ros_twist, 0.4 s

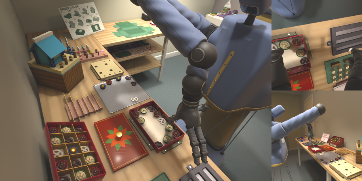R 519 313 91, 1 21 -98, 3 98 21, 152, tips 0 -112 164, 15 114 164, -15 113 165. Base. Camera 855 599 674, -26 -71 -65, -95 31 5

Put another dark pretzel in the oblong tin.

twist: {linear: {x: 0.000, y: 0.000, z: 0.000}, angular: {x: 0.00, y: 0.00, z: 0.00}}
gripper: {position: 0.148}
thumb: {thumb_x: 0.000, thumb_y: 0.061, thumb_z: 0.031}
index: {index_x: 0.000, index_y: -0.046, index_z: 0.020}
middle: {middle_x: 0.000, middle_y: -0.047, middle_z: 0.020}
cmd_vel: {linear: {x: 0.000, y: 0.000}, angular: {z: 0.000}}
